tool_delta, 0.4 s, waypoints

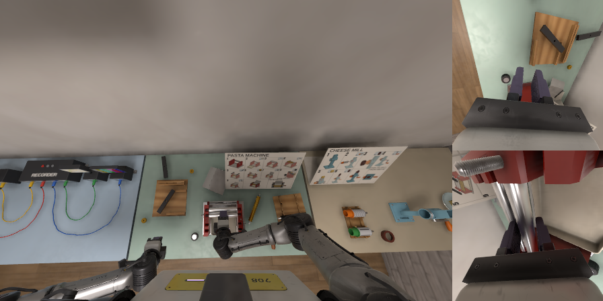R -14 887 -35, -2 74 67, 3 67 -74, 30. L -305 771 -139, -21 92 32, 5 -32 95, 18. Base. Head 0 69. Camera 1876, 0 93 36, 100 0 0

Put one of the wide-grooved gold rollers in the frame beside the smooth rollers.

R504498466500500500505 L500500500 B500500500 E501500
